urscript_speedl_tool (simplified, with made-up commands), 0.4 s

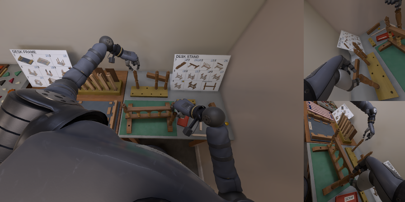R 129 557 220, -6 100 7, -62 -9 78, 8, tips 14 32 124, 15 66 126, 6 44 66, -10 42 59, -22 40 54. L -116 557 544, 9 100 2, -99 9 -15, 9, tips 15 -30 124, 15 -64 126, 7 -43 74, -10 -40 66, -21 -39 60. Base. Head 27 62. Camera 801, 0 88 47, 100 0 0

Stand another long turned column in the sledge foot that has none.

right: speedl(in_tool([0.001, 0.008, -0.105, 0.00, 0.00, 0.00]), a=5)
right: rq_move(229)
right: set_thumb([0.001, -0.003, 0.000])
right: set_index([0.000, 0.000, 0.000])
right: set_middle([0.000, 0.001, 0.007])
right: set_ring([0.000, -0.001, 0.007])
right: set_little([0.000, 0.000, 0.006])
left: speedl(in_tool([0.000, 0.000, 0.000, 0.00, 0.00, 0.00]), a=5)
left: rq_move(231)
left: set_thumb([0.000, 0.000, 0.000])
left: set_index([0.000, 0.000, 0.000])
left: set_middle([0.000, 0.000, 0.000])
left: set_ring([0.000, 0.000, 0.000])
left: set_little([0.000, 0.000, 0.000])
set_base([0.000, 0.000, 0.000])
set_head([0.00, 0.00])
